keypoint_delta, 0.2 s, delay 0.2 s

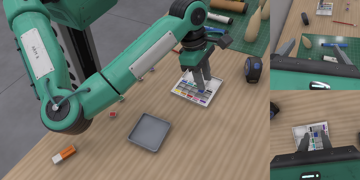R 151 503 471, 26 95 -19, -58 0 -81, 33. L 348 361 807, -26 66 -70, -82 23 52, 110. Camera 561, -7 74 67, 99 10 0

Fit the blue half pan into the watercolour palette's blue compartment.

R500514500500500499500499499 L500500500500500500500500500
